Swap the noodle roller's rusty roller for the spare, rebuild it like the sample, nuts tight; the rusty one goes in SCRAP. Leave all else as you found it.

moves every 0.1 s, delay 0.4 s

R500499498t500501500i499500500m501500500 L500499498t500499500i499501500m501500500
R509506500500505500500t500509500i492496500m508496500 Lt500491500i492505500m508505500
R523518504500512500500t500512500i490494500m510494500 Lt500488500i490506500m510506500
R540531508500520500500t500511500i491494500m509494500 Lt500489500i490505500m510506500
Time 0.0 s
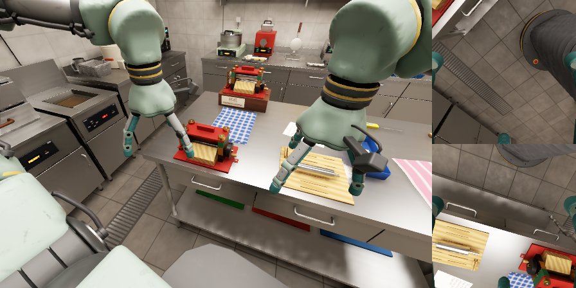C539 R547564307500600500414500551142t500418647i571541647m429541647e606523272 L470566332500600500586500449142t500582647i571459647m429459647e405496305 E531540

R551542511500525500500t500508499i491495499m509495499 Lt500492500i491505500m509505500
R558546512500529500500t500506500i491495500m509495500 Lt500494500i490505500m510506500
R559549513500530500500t500505500i491495500m509495500 L501498499t500495500i490506500m510506500
R554544512501528499500t500506500i490494500m510494500 Lt500495500i491506500m510505500
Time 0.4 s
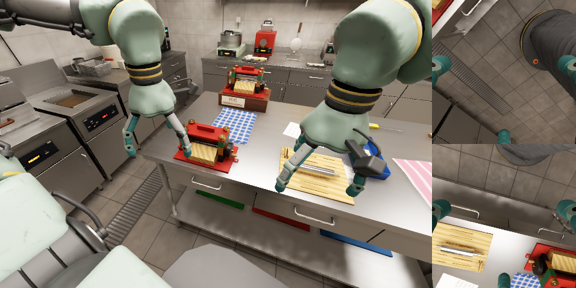C539 R551567308500600500418500557128t500428647i562536647m438536647e608524272 L470566332500600500586500449128t500572647i562464647m438464647e406496305 E531540

R546538510501524499500t500507500i490494500m510494500 Lt500493500i490506500m510506500
R532526506501517499500t500508500i490494500m510494500 Lt500492500i490506500m510506500
R518514502t500508500i490494500m510494500 Lt500492500i490506500m510506500
Rt500508500i490494500m510494500 Lt500492500i490506500m510506500
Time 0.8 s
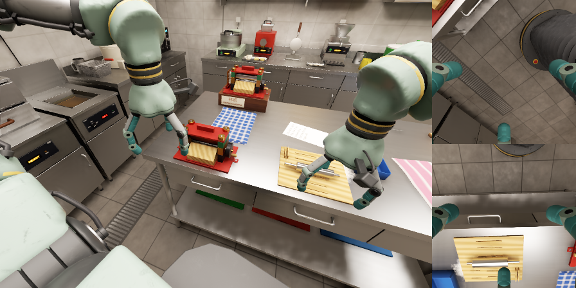C539 R569583313499600499440500580107t500436647i552530647m448530647e618536266 L470566332500600500586500449106t500564647i551470647m449471647e405496305 E531540

Rt500508500i490494500m510494500 Lt500491500i489506500m510506500
R500499499500500500500t500508500i489494500m511494500 Lt500491500i489506500m511506500
Rt500511500i489494500m511494500 Lt500489500i489506500m510506500
Rt500512500i495497500m505497500 Lt500488500i495503500m505503500
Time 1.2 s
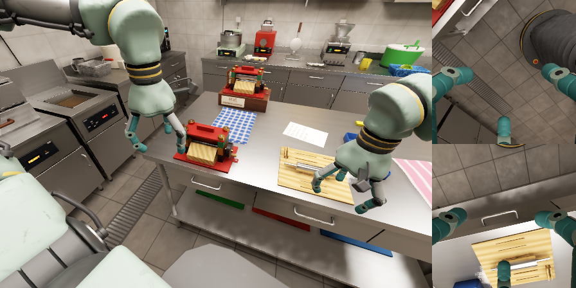C539 R580592316500600500456500590082t500445647i540523647m460523647e623544262 L469566332500600500586500449082t500555647i540477647m460477647e405496305 E531540

Rt500512500i496497500m504497500 Lt500488500i496502500m504502500
Rt500512500 Lt500491500
R500498497t500506498i489494496m511494496 L500498497t500487496i482511492m519511492
R500497497t500502500i499500500m501500500 L501497496t500495500i499501500m501501500
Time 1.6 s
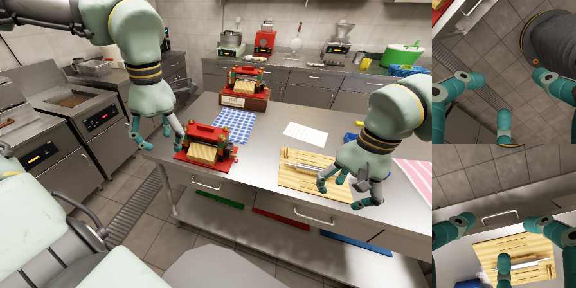C539 R580592316500600500457500590056t500457647i528516647m472516647e624544262 L470566332500600500586500449056t500543647i528484647m472484647e405496305 E531540

R500497497t500510497i488494495m512493495 Lt500484494i482510491m518510491
Rt500523491i476486486m524486486 Lt500502502i508495503m492495503
Rt500501500i501500500m499500500
Rt500493503i512506505m488507505
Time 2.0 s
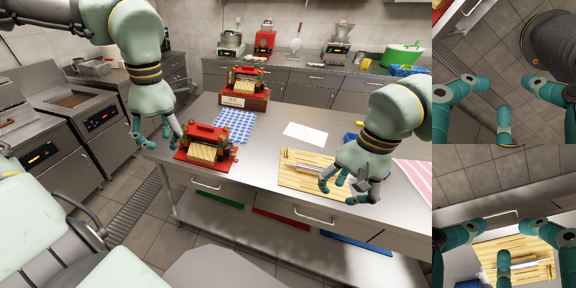C539 R580592316500600500457500590038t500469646i522513645m478513645e623544262 L470566332500600500586500449032t500529645i519489644m482489644e405496305 E531540

Lt500503501
Rt500495502
hold
Ri501501500 L499499497499500499500
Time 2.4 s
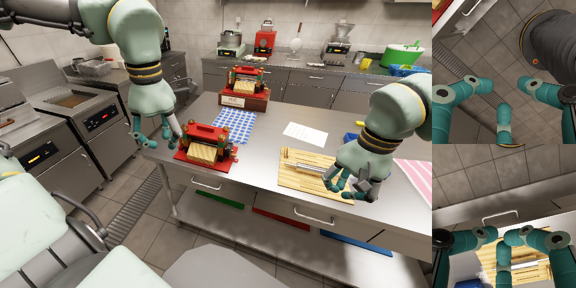C539 R580591315500600500457500590014t500480643i511506641m489506641e624544261 L470566332500600500586500449036t500528646i522487646m479487646e405496305 E531540

L498500496498501499500
L496500494497501497500
L495501492496502497500
L495502490495502495500e486519505
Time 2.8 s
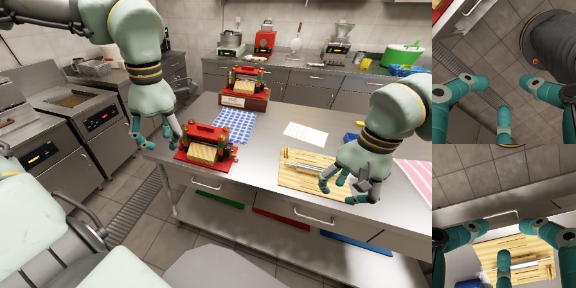C539 R580591315500600500457500590041t500471646i525514647m475514647e624544261 L470566332500600500586500449042t500529647i525486646m476486646e405496305 E531540

L494502488493503494500e484523506
L494503487492504493500e481529507
L493504485491505492500e480532506
L493505483490506490500e479536506
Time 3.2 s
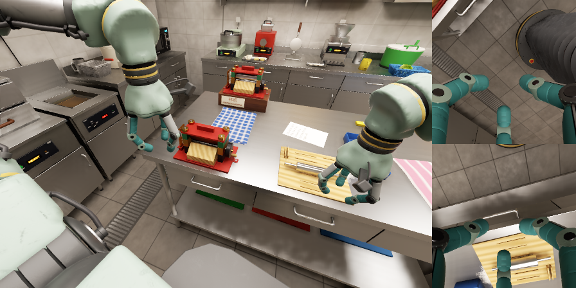C539 R580591315500600500457500590042t500471647i525514647m475514647e624544261 L469566330503600496585495448042t500529647i525486646m476486646e403498305 E531540

L494505481488508489500e479540507
L494505479487509488500e479545507
L495506477487511486500e482550508
L496506477487512485500e482554507
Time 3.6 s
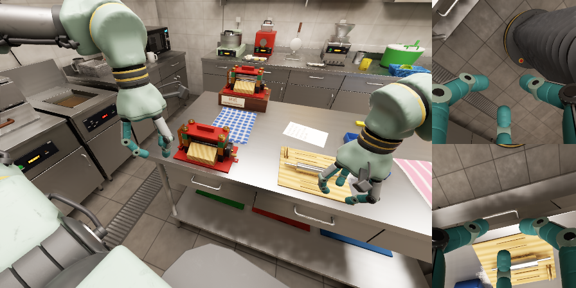C539 R580591315500600500457500590042t500471647i525514647m475514647e624544261 L467568326511598487582483445042t500529647i525486646m476486646e396507306 E531540

L497506477488513483500
L498508479488515482500
L501510483490516480500
Re499501501 L505514489493518479500e501567511
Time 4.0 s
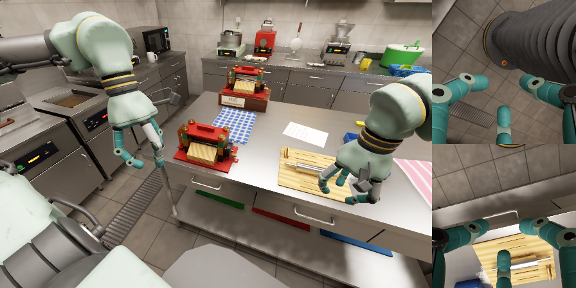C539 R580591315500600500457500590042t500471647i525514647m475514647e624544261 L465570319523593471572464441042t500529647i525486646m476486646e388522308 E531540

L511517496497518479500e508565514
L517520502500518480500e515557517
L522522507504517483500e521547520
L527522510506517485500e526540523
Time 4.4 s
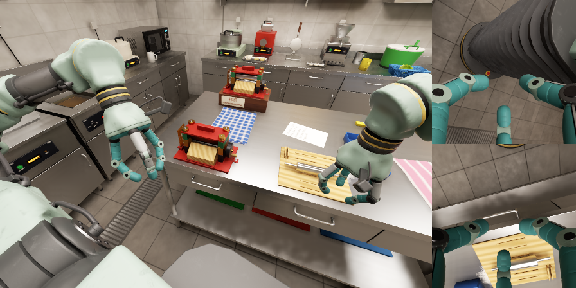C539 R580591315500600500457500590042t500471647i525514647m475514647e624544261 L466573312536582455551442436042t500529647i525486646m476486646e384544310 E531540

L531520511509517487500e532534527
L536518511510518488500e537528530
L539516510511519490500e540522532
L542514508512520491500e545515534
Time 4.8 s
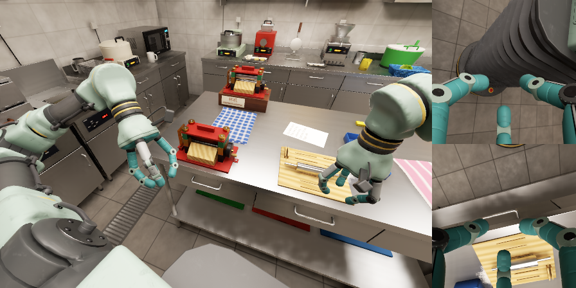C539 R580591315500600500457500590042t500471647i525514647m475514647e624544261 L471579313544573447523434428042t500529647i525486646m476486646e388564315 E531540

L543511507514521492500e548508534
L544509505515521494500e549501533
L543507504516522495500e550494532
L542506503517522497500e550487530
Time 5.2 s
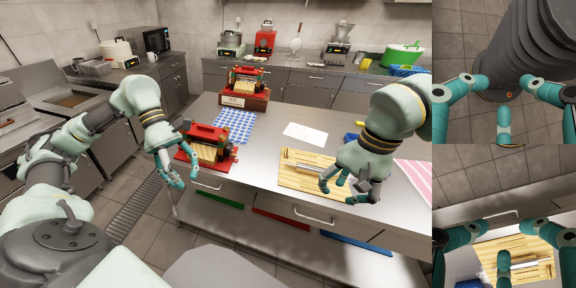C539 R580591315500600500457500590042t500471647i525514647m475514647e624544261 L483586318542573446498441419042t500529647i525486646m476486646e399574325 E531540

L540504503518522498500e550482528
L538502503518521499500e548478524
L535501503518521500500e547473521
L532500503518520501500e544470518
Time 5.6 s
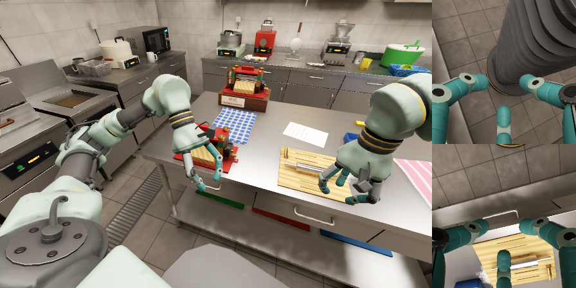C540 R580591315500600500457500590042t500471647i525514647m475514647e624544261 L499590320532580450470458414042t500529647i525486646m476486646e418575338 E531540

L529499504519519502500e542468515
L525498505519518503500e539467511
L522496506518516504500e536466509
L519496507517515504500e531467506
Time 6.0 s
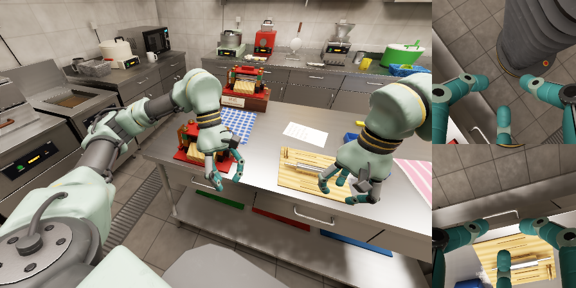C540 R580591315500600500457500590042t500471647i525514647m475514647e623544261 L510591322521590461449476417042t500529647i525486646m476486646e434566346 E531540

L516497507516513504500e530469503
L514494507515512504500e525471502
L511494507513510504500e523473500
L509495507511508504500e519475499
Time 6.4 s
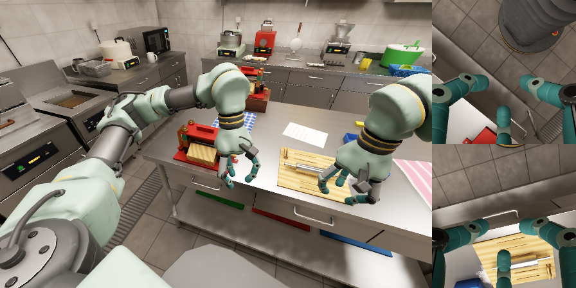C539 R580592315500600500457500590042t500471646i525514647m475514647e623544261 L517592325512596475436488424042t500529647i525486646m476486646e443558349 E531540

L507495506510507504500e515480499
L505496505508506503500e511485499
L503496503506504502500e508489499
L502497502504502501500
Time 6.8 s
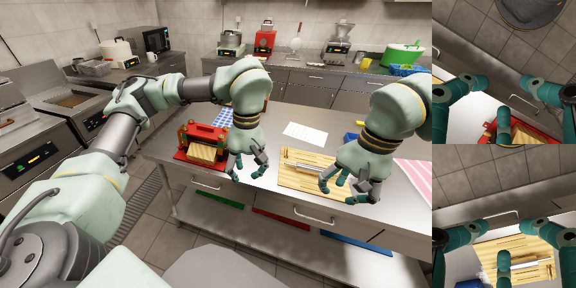C540 R580591315500600500457500590042t500471646i525514647m475514647e623544261 L521590328504599490426497433042t500529647i525486646m476486646e452548350 E531540

hold
hold
hold
hold
